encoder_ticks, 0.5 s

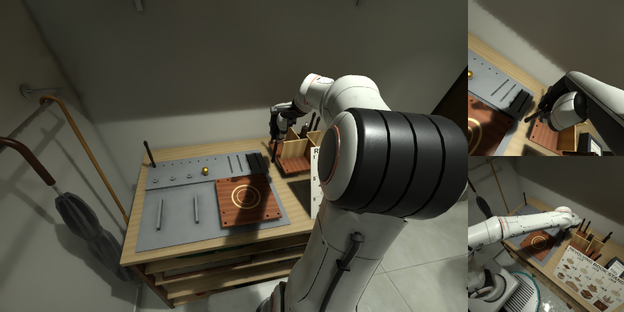R joints 23 7 103 13 43 -49, 640 -167 1068, 1 1 -100, 100 0 1, 4, tips 22 53 176, 33 77 178, 8 79 177, -14 61 79, -31 59 72. Torso joints 495. Base. Camera 23 140 1568, 72 -14 -67, -19 -98 0
2312,2130,3217,2191,2543,1488,4,22,53,176,33,77,178,8,79,177,-14,61,79,-31,59,72,495,0,0,2048

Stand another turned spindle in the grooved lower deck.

2416,2153,3183,2230,2605,1346,0,23,61,174,32,72,176,9,74,176,-14,61,79,-31,59,72,495,0,0,2048
